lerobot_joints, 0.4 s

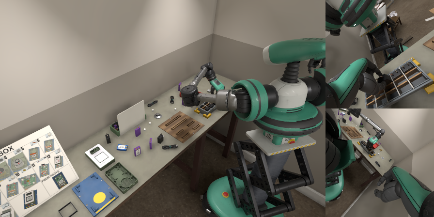R joints 135 122 -71 138 -49 101 166, 211 -331 322, 1 0 -100, 71 71 0, 3, tips 15 34 124, 16 60 125, 6 43 74, -10 40 66, -22 39 60. L joints 75 42 -70 91 111 -101 -101, 425 139 74, -1 -3 -100, 87 50 -3, 7, tips 17 -31 124, 17 -61 126, 7 -45 63, -10 -43 56, -22 -42 51. Torso joints 222. Base. Camera -658 815 964, 76 -21 -62, -27 -96 0
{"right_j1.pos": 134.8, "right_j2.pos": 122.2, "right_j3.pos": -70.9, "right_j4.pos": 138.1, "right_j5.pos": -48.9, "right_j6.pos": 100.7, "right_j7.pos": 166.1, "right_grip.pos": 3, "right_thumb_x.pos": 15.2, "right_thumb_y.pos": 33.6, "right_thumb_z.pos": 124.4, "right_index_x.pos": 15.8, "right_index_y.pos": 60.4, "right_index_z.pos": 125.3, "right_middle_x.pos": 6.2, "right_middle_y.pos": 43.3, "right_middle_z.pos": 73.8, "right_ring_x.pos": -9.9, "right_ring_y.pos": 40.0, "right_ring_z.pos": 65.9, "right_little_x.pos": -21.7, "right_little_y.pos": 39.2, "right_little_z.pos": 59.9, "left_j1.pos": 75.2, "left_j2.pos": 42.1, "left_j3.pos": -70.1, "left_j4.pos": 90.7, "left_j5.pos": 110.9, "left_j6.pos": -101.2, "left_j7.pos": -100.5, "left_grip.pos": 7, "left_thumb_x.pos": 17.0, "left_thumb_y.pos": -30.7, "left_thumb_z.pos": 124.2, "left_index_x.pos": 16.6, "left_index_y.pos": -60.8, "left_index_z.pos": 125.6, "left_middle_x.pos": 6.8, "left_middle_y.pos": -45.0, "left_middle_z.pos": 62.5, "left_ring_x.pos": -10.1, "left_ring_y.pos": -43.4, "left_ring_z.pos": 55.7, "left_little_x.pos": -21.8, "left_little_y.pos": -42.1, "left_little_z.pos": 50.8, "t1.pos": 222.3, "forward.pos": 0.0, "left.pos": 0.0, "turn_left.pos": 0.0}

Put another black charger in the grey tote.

{"right_j1.pos": 134.8, "right_j2.pos": 122.2, "right_j3.pos": -70.9, "right_j4.pos": 138.1, "right_j5.pos": -48.9, "right_j6.pos": 100.7, "right_j7.pos": 166.1, "right_grip.pos": 3, "right_thumb_x.pos": 15.0, "right_thumb_y.pos": 34.2, "right_thumb_z.pos": 124.5, "right_index_x.pos": 15.7, "right_index_y.pos": 60.4, "right_index_z.pos": 125.3, "right_middle_x.pos": 6.6, "right_middle_y.pos": 43.0, "right_middle_z.pos": 73.7, "right_ring_x.pos": -10.0, "right_ring_y.pos": 39.9, "right_ring_z.pos": 66.1, "right_little_x.pos": -21.5, "right_little_y.pos": 39.3, "right_little_z.pos": 60.0, "left_j1.pos": 74.3, "left_j2.pos": 42.0, "left_j3.pos": -70.5, "left_j4.pos": 90.3, "left_j5.pos": 110.0, "left_j6.pos": -100.4, "left_j7.pos": -101.4, "left_grip.pos": 0, "left_thumb_x.pos": 18.2, "left_thumb_y.pos": -47.5, "left_thumb_z.pos": 119.1, "left_index_x.pos": 18.6, "left_index_y.pos": -44.8, "left_index_z.pos": 120.0, "left_middle_x.pos": 6.8, "left_middle_y.pos": -45.1, "left_middle_z.pos": 62.6, "left_ring_x.pos": -10.3, "left_ring_y.pos": -43.7, "left_ring_z.pos": 55.5, "left_little_x.pos": -21.1, "left_little_y.pos": -41.3, "left_little_z.pos": 51.4, "t1.pos": 222.3, "forward.pos": 0.0, "left.pos": -0.1, "turn_left.pos": 0.0}
